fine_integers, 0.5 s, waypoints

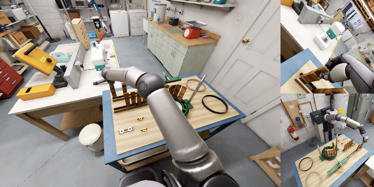R 675 39 1026, 0 0 -100, 100 1 0, 5, tips 13 30 106, 18 48 103, 4 48 106, -8 34 56. Base. Head -16 47. Camera 128 -22 1500, 65 -18 -73, -27 -96 0
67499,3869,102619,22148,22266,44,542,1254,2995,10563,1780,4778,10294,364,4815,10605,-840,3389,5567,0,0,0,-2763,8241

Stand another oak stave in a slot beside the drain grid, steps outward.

66688,3636,107706,22146,22264,48,0,1206,4215,10198,1739,4210,10060,392,4118,10290,-840,3464,5539,19,31,-3,-2774,8211
